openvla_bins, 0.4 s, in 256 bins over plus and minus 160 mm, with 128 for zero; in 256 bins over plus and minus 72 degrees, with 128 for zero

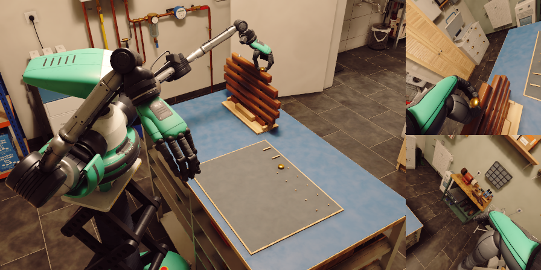R -57 48 798, 4 81 59, 69 40 -60, 96, tips 15 -12 123, 21 106 124, 4 106 125, -13 107 122, -28 104 102. L 274 -310 1741, 4 80 59, -99 -5 14, 19, tips 16 -31 124, 24 -64 125, 6 -65 125, -10 -40 59, -21 -40 53. Base. Camera 1096, -5 -81 -58

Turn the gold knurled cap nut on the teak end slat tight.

128 128 128 128 128 128 255 128 128 128 128 128 128 128 128 128 128 128 128 128 128 128 128 130 128 125 99 106 62 129 134 129 128 124 128 128 123 129 128 128 128 128 128 129 128 128 128
